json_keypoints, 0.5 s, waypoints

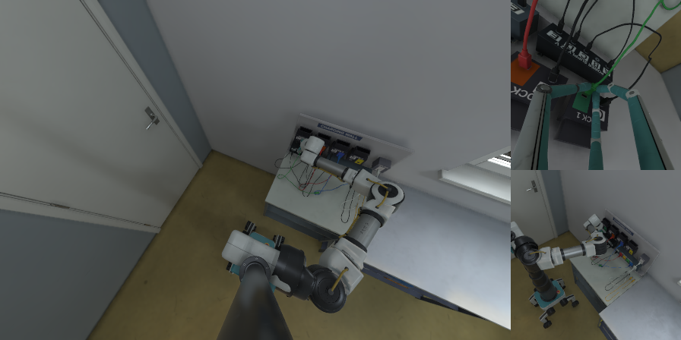R 730 -4 972, 49 17 -86, -16 98 10, 4, tips 0 -16 197, 2 3 200, -4 3 201. Base. Camera 38 19 1944, 38 18 -91, 41 -91 0
{"arm": {"points": [671.4, -23.6, 1075.1, 732.1, -15.3, 971.2, 728.3, 7.9, 973.6], "thumb": [0.0, -15.9, 196.7], "index": [2.2, 3.3, 200.1], "middle": [-3.9, 2.6, 200.6]}, "base": [0.0, 0.0, 0.000]}

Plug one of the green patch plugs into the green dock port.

{"arm": {"points": [677.8, -23.4, 1075.7, 745.5, -56.4, 967.8, 728.1, 49.9, 978.7], "thumb": [0.0, 28.3, 174.6], "index": [-54.5, -31.8, 152.1], "middle": [53.5, -31.3, 152.4]}}
